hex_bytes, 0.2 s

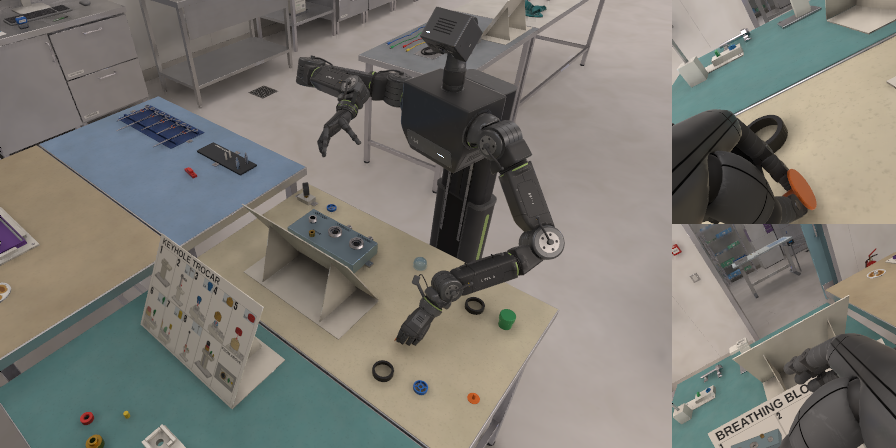R 1 702 1173, 27 45 -85, -96 11 -25, 81, tips 13 -10 103, 18 89 104, 3 90 105, -11 90 102, -24 88 86. L 162 1123 832, -30 95 11, 59 9 80, 0, tips 13 -30 104, 13 -48 105, 5 -37 60, -8 -34 53, -18 -33 48. Base. Camera 1154, -1 64 76, 100 2 0

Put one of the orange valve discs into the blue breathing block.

8008008008008008000008008008008008008008008008008008008008008008008078017FD81164D8C3FFF800800800800800800800800800800800800800800800800800800
